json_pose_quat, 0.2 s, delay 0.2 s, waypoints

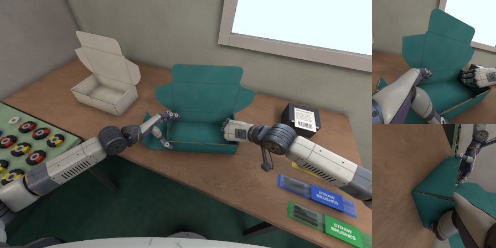R 540 -159 33, 77 -4 -64, -1 100 -7, 4, tips 9 28 123, 25 46 124, 5 47 123, -12 45 121, -28 49 109. L 493 68 72, 3 -81 -58, -97 12 -23, 96, tips 15 17 120, 21 -112 120, 4 -112 122, -12 -113 118, -28 -111 98. Base. Head 3 50. Camera 121 5 565, 64 3 -77, 5 -100 0
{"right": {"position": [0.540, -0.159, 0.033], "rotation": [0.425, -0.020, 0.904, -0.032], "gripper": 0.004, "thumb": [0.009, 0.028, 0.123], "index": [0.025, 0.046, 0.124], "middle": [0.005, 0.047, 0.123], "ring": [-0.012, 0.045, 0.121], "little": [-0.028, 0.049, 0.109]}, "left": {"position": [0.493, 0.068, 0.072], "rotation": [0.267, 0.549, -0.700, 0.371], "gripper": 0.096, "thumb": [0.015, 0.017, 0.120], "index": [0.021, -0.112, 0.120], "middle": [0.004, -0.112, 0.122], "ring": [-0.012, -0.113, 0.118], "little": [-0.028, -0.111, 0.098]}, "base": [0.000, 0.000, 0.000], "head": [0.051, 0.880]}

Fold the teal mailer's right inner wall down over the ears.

{"right": {"position": [0.544, -0.165, 0.005], "rotation": [0.415, 0.004, 0.907, -0.073], "gripper": 0.000, "thumb": [0.017, 0.051, 0.116], "index": [0.020, 0.037, 0.120], "middle": [0.005, 0.044, 0.122], "ring": [-0.011, 0.042, 0.119]}, "left": {"position": [0.494, 0.067, 0.067], "rotation": [0.273, 0.554, -0.695, 0.367], "ring": [-0.019, -0.114, 0.118], "little": [-0.023, -0.102, 0.102]}, "head": [0.054, 0.879]}
